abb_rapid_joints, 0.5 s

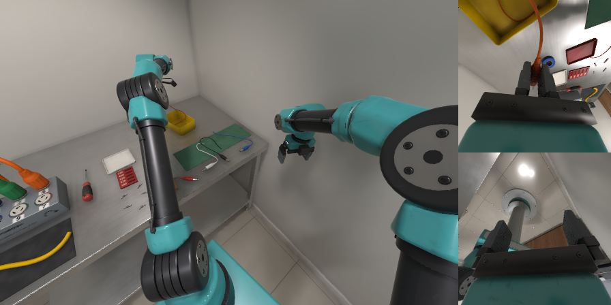R joints -43 48 91 -17 57 5, 551 158 150, 0 0 -100, 77 -64 0, 94. L joints 49 36 50 -14 86 -86, 396 862 191, -10 -8 -99, -62 -78 13, 17. Camera 31 53 650, 53 46 -72, 65 -76 0
T_ROB_R: MoveAbsJ [-43.3,48.0,90.7,-17.4,56.6,4.9], vmax, fine, tool0;
T_ROB_R: g_MoveTo 94.0;
T_ROB_L: MoveAbsJ [48.7,36.1,50.0,-14.2,86.2,-86.4], vmax, fine, tool0;
T_ROB_L: g_MoveTo 16.6;

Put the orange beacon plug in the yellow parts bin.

T_ROB_L: MoveAbsJ [47.6,43.2,47.6,-13.7,82.3,-105.2], vmax, fine, tool0;
T_ROB_L: g_MoveTo 0.0;
